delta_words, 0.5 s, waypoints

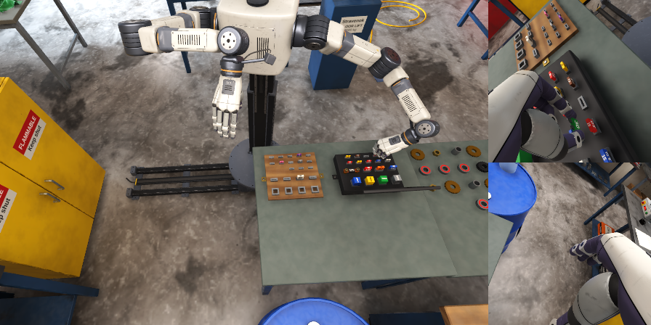R -53 639 524, 0 100 0, -21 0 -98, 96, tips 15 -12 123, 21 106 124, 4 106 125, -13 107 122, -28 104 102. L 573 1047 644, 1 100 0, 100 -1 2, 6, tips 15 -31 124, 15 -61 126, 7 -44 65, -10 -41 58, -21 -40 52. Base. Camera 2019, -3 86 50, 100 4 0

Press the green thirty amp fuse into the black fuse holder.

R away 1 L left 59 up 20 near 36 tipnear 1 ccw 15 tipright 7 close 6t501493498i501507498m500500499r500500500l500499499 B500500500
